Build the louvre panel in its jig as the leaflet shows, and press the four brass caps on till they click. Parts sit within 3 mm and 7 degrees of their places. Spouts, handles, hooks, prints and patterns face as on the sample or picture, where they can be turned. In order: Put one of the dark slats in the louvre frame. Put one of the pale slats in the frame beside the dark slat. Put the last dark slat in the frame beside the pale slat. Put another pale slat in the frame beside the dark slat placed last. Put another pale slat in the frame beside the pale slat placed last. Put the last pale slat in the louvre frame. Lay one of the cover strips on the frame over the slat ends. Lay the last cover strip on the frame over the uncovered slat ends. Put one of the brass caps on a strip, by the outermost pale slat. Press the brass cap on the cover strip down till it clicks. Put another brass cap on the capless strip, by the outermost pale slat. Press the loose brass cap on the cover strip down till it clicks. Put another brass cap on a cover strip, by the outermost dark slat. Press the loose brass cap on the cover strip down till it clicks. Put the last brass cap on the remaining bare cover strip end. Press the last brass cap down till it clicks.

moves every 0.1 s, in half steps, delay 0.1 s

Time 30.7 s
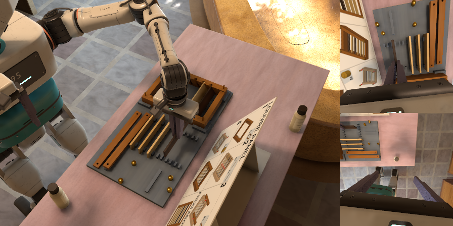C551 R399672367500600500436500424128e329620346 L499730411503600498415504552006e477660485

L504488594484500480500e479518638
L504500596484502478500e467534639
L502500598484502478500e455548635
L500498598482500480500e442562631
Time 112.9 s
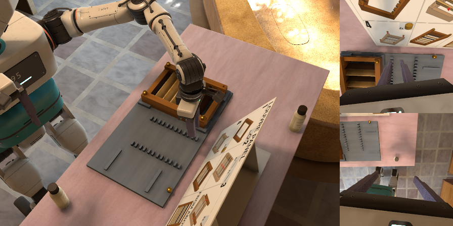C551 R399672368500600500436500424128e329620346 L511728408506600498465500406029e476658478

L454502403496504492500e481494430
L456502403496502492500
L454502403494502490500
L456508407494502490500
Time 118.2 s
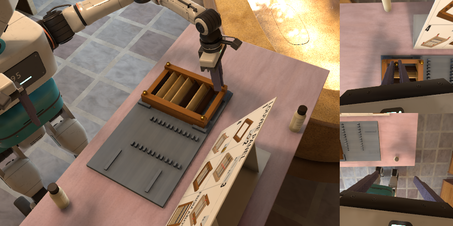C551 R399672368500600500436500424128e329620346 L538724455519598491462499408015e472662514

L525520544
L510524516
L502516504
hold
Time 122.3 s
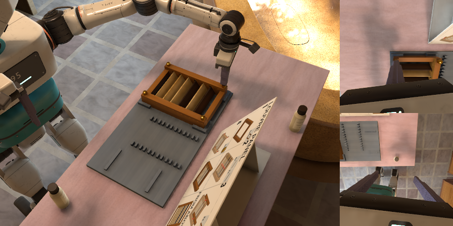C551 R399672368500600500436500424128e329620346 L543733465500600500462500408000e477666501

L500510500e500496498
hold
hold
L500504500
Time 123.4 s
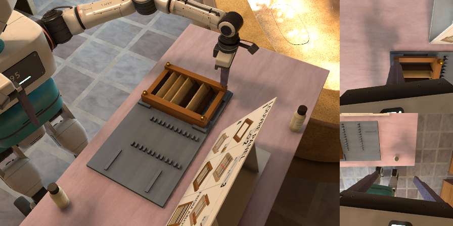C551 R398672368500600500436500423128e329620346 L543734465501600500462500408000e477665501

L500562502
L500562502
L506510500500500502510
L506510500500500502505
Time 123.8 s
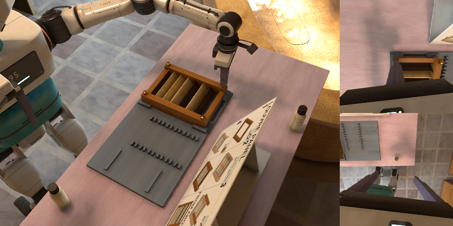C551 R398672368501600500436500423128e329620346 L543734465502600500462501407000e477666501

L506510498
hold
hold
L502508500
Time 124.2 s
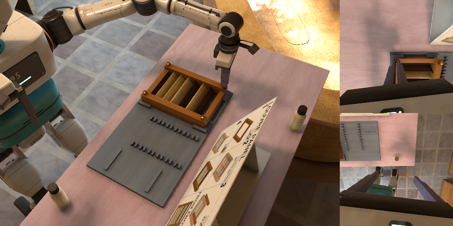C551 R399672368500600500436500424128e329620346 L543734465502600500462500408001e477666501

R502502500 L500506502
L500504502
L500500502
L500490502
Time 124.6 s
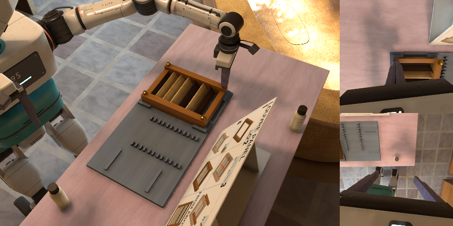C551 R399672368500600500436500424128e329620346 L543734465502600500462500408000e477666501

L496472504500500502540
L482446504500500502540
L464428505500500502540e487464528
L444428511500500502540
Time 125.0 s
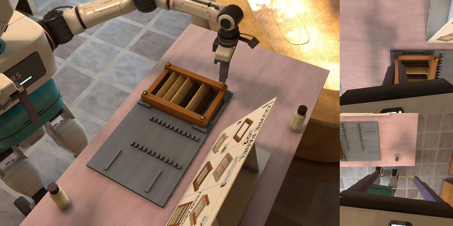C551 R399672368500600500436500424128e329620346 L541726466500600500462500408021e476664503

L426434513500500502540
L418438514500500502540
L416438512500500502540
L422442511502500502540
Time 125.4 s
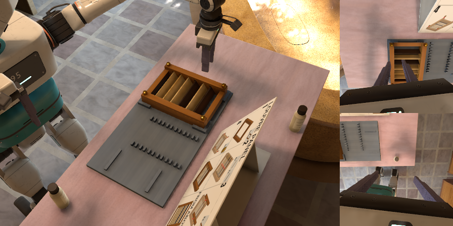C551 R399672368500600500436500424128e329620346 L525711469500600499462500408040e470658516

L432450511502500502540
L450466507500500502540
L470480503500500502540
L486490502500500502540
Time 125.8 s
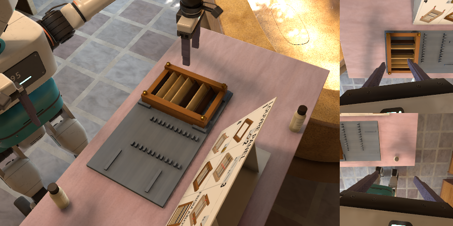C551 R399672368500600500436500424128e329620346 L512701470501600500462500408080e466659525

L496498500500500502540
L500502500500500502537
hold
L500500500
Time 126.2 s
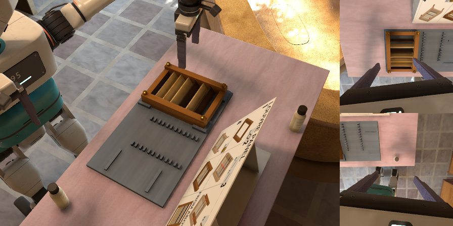C551 R399672368500600500436500424128e329620346 L511701471500600500462500408120e466659525

hold
hold
hold
hold
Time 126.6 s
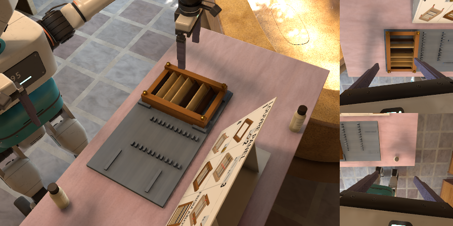C551 R399672368500600500436500424128e329620346 L511701471500600500462500408128e466659525

hold
hold
hold
hold
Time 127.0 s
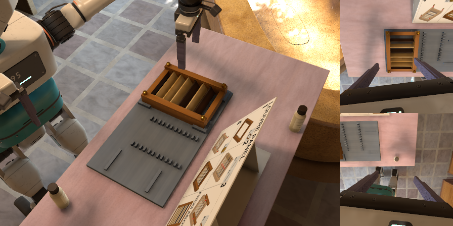C551 R399672368500600500436500424128e329620346 L511701471500600500462500408128e466659525

done
